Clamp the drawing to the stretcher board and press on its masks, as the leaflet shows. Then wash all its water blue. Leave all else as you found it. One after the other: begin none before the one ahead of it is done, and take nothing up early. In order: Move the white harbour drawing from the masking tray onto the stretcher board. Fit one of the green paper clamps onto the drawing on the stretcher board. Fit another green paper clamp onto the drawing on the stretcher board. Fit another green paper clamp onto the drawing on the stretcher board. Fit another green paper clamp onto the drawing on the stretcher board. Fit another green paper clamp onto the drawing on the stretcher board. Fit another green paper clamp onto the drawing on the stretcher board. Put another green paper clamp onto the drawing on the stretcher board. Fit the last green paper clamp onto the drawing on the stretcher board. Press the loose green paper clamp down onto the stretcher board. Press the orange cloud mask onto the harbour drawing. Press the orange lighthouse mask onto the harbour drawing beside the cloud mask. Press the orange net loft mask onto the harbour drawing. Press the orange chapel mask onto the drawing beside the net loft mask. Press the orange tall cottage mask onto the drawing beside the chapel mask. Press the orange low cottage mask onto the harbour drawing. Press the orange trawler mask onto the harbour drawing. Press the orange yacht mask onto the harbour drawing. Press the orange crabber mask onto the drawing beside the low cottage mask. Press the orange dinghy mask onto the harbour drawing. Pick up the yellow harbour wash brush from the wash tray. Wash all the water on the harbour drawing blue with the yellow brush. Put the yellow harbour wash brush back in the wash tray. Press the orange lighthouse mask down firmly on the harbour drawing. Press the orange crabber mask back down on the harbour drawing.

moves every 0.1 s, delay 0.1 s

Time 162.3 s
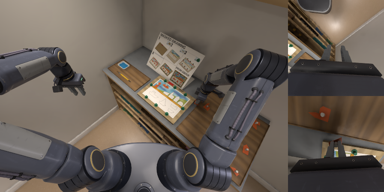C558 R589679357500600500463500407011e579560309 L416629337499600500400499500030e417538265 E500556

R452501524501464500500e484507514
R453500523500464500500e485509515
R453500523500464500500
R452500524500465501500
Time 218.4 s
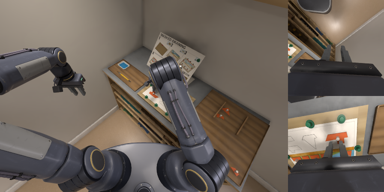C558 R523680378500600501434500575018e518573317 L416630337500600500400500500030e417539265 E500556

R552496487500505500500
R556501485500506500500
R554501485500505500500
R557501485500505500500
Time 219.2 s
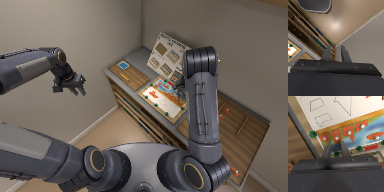C558 R571679365500600501448499585028e545563318 L416630337500600500400500500030e417538265 E500556

R555501485500506499500
R555501485500505499500
R555501485500505500500
R555501486500506500500
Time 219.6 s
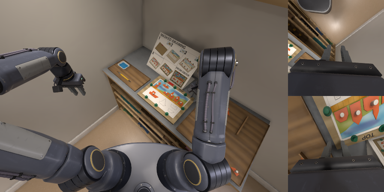C558 R591680360500600500454500589028e556564319 L416629337500600500400500500030e417538265 E500556

R555501486500506500500
R554501485500506500500
R555501485500506500500
R555501485500505500500
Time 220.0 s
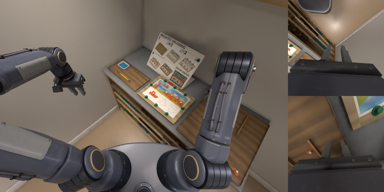C558 R615681354500600500462500593028e570566318 L416629337500600500400500500030e417538265 E500556

R554501486500505499500
R554501486500506499500e529518499
R553501486500505500500e529520498
R545501487500504500500e526519497
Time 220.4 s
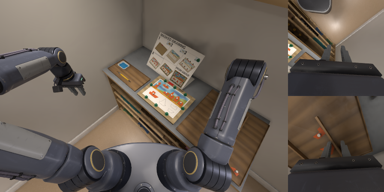C558 R641682348500600500470500596028e587575317 L416629337500600500400500500030e417538265 E500556

R537501489500504500500
R519499495
R507499497
R499499499501500499500
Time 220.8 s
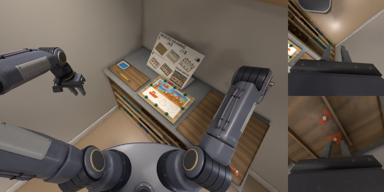C558 R651682345499600500474500597028e593579315 L416629337500600500400500500030e416539265 E500556

hold
R499499500
hold
hold
R500507498
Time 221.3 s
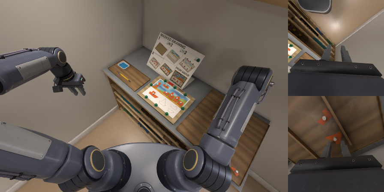C558 R651682345500600500474500597028e593579315 L416629337499600500400499500030e416538265 E500556

R500515497
R500519497
R500517498
R500514498
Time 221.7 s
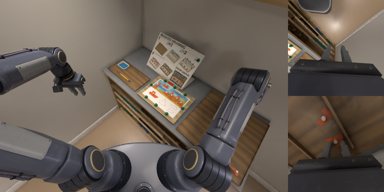C558 R651689344500600500474500597028e595583316 L416629337500600500400500500030e416538265 E500556

R500510499
R499506499
hold
hold
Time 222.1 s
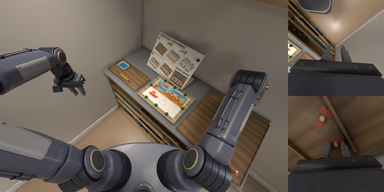C558 R651692344500600500474500597028e595585317 L416629337500600500400500500030e416538265 E500556

R500499499500500500471
hold
hold
hold
hold
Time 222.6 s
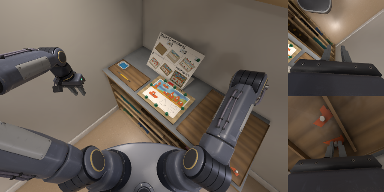C558 R651692344500600500474500597011e595585317 L416629337499600500400499500030e416538265 E500556

hold
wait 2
R499487499
R498475499
R492467500500496500500
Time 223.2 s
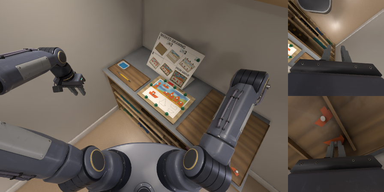C558 R651689344500600500474500597010e595584316 L416629337499600500400499500030e416539265 E500556

R483468502500490500500
R467478504500481500500
R453491505499472500500
R446499506499468500500e474479500
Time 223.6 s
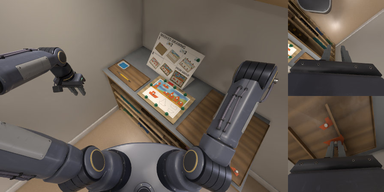C558 R641679346500600501455500589010e589573314 L416629337499600500400499500030e416538265 E500556

R445500507500467500500e475482499
R446500507500468500500
R446500506500468500500
R446500507500468500500
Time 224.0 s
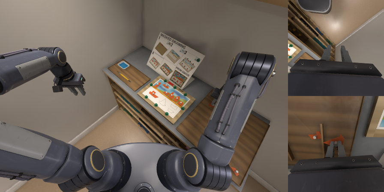C558 R618679349500600500419500558010e579564313 L416629337499600500400499500030e417538265 E500556

R446500506500468501500
R446500506500468501500
R446500507500468500500
R446500507500468500500
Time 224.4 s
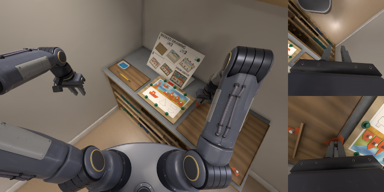C558 R592679352500600500400500508010e569558311 L416629337499600500400499500030e417538265 E500556

R446501507500468500500
R447501506500468500500
R447500506500468500500
R446500506500468501500e476500504
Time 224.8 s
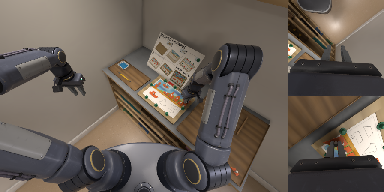C558 R569680355500600500408500461010e560556312 L416629337500600500400500500030e417538265 E500556

R447500507500469501500e476502505
R446500507500468500500e478503505
R449501506500469500500
R456500505500474500500
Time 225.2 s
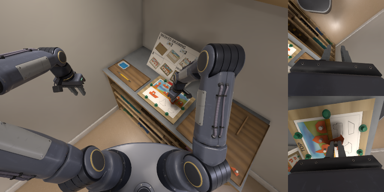C558 R549680358500600500431500427010e553557313 L416629337500600500400500500030e417539265 E500556

R466500504500480500500
R482500502500489501500
R494500500
hold
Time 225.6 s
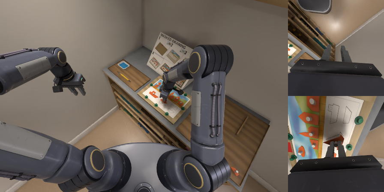C558 R537680360500600500452500413010e547559315 L416630337500600500400500500030e417538265 E500556

R501499499501500500500
hold
hold
hold
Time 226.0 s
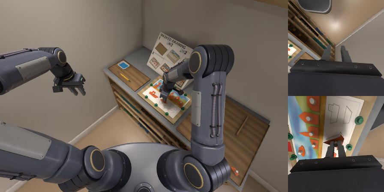C558 R537680360500600500452500413010e548558314 L416629337500600500400500500030e417538265 E500556

hold
hold
R502500499
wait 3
R498508499
R495516499
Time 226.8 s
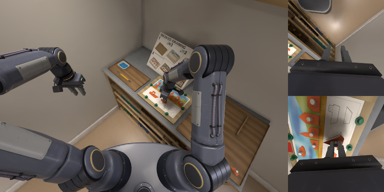C558 R537681360500600500452500413010e547559315 L416629337500600500400500500030e417538265 E500556

R496517500
R499513500
R501510499
R501507499500500500510
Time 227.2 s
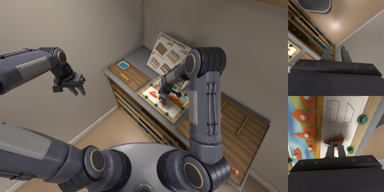C558 R536688360500600500452500413010e546563318 L416629337500600500400500500030e417538265 E500556

R500503499500500500508
hold
hold
hold
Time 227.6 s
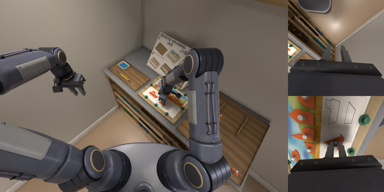C558 R536689360500600500452500413019e546564319 L416629337500600500400500500030e417538265 E500556

R501500499
R501501498
hold
R501502498
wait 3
R501501499
hold
R501500499
hold
R501499499
hold
hold
R500501499
hold
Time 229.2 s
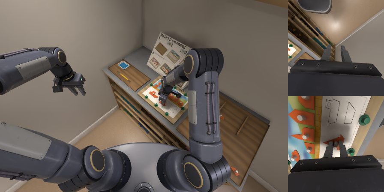C558 R536689360500600500452500413018e546564319 L416629337500600500400500500030e417539265 E500556

R500502499
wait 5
R500501499
hold
hold
R500500499
R500498499
R500495499
R500487499
R502479498500501500510
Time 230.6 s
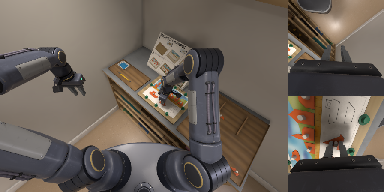C558 R536688360500600500452500413018e546562318 L416629337500600500400500500030e417538265 E500556

R511475497500506500500
R522477494500511500500
R536487490500519500500
R547496487500525500500
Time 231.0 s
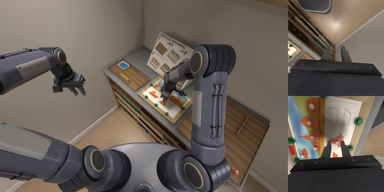C558 R542679358500600500442500419028e551556312 L416629337500600500400500500030e417538265 E500556

R551501486500527500500
R552502486500528500500e518498496
R551502486500527500500
R551502486500527500500
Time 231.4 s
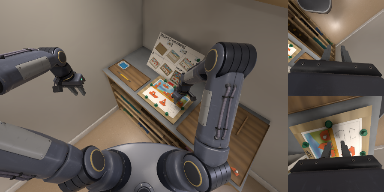C558 R561679353500600500417500444028e558554310 L416629337500600500400500500030e417538265 E500556

R552501485500528500500
R551501485500528500500
R552501486500528500500
R551502486500527500500
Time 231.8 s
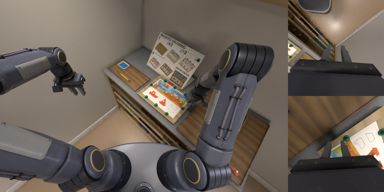C558 R583680347500600500402500482028e567555308 L416629337500600500400500500030e417538265 E500556

R552502486500528499500
R552502486500528499500
R551501486500527500500
R551501485500527500500
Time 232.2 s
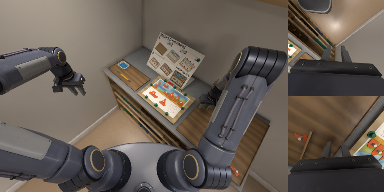C558 R607681341500600500404500528028e579558307 L416629337500600500400500500030e417538265 E500556

R551501486500527500500e518513503
R550502486500527500500
R542502488500523500500
R533501490500518499500
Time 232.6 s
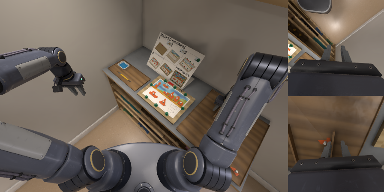C558 R629682335500600500422500563028e587564308 L416629337500600500400500500030e417538265 E500556

R518500494500510499500
hold
hold
hold
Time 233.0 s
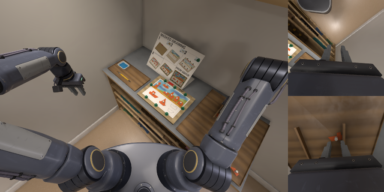C558 R635682334500600500431500572028e589565308 L416629337500600500400500500030e416538265 E500556

hold
hold
R499499500
hold
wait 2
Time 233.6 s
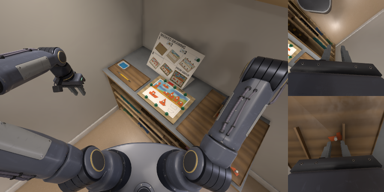C558 R635682334500600500431500572028e588565308 L416629337500600500400500500030e417538265 E500556

R500507498
R499515498
R499519498
R499517498
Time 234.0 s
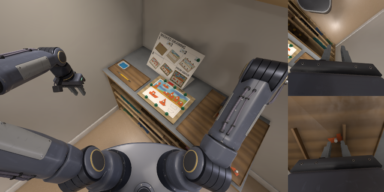C558 R635686334500600500431500572028e589567309 L416629337500600500400500500030e417538265 E500556

R500514498
R500511499
R500506499
hold
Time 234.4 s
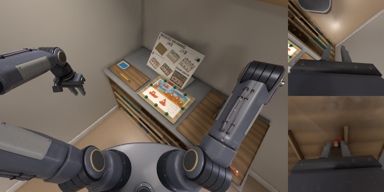C558 R635692333500600500431500572028e592571311 L416629337500600500400500500030e416538265 E500556

hold
R499499499500500500471
hold
hold
hold
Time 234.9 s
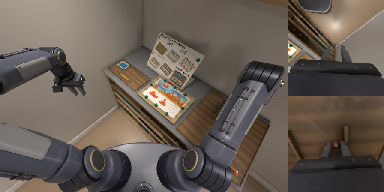C558 R635692333500600500431501572022e592572311 L416629337500600500400500500030e417538265 E500556

hold
hold
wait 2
R500488499
R499476500
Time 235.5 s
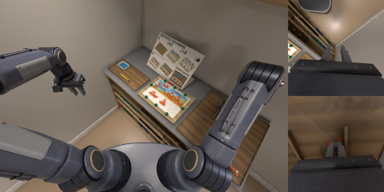C558 R635692333500600500431501572011e592572311 L416629337500600500400500500030e417538265 E500556

R495468501501496501500
R489468501500490501500
R479479503500477500500
R469491506500465500500
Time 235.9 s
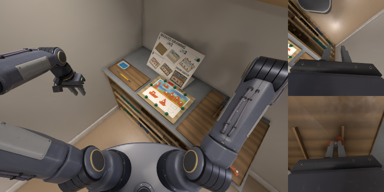C558 R633681334500600500426500567011e588563307 L416629337499600500400499500030e417538265 E500556

R463498507500459500500
R463499506500459500500
R461500507500458500500e489492498
R462500507500459500500
